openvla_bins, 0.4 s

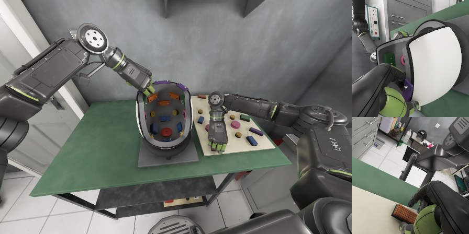R 200 139 553, 8 73 68, -6 68 -73, 20, tips 15 22 125, 15 72 125, 6 44 74, -10 40 66, -21 39 60. L -128 -109 489, 6 15 99, -85 -50 13, 15, tips 14 -31 124, 23 -61 125, 5 -61 125, -10 -43 56, -22 -42 51. Base. Camera 511, 0 -73 -68

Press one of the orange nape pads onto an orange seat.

128 132 131 128 128 128 26 128 132 128 129 122 128 128 128 128 128 128 128 128 128 129 128 128 128 128 128 128 1 128 128 128 128 128 128 128 128 128 128 128 128 128 128 128 128 128 128
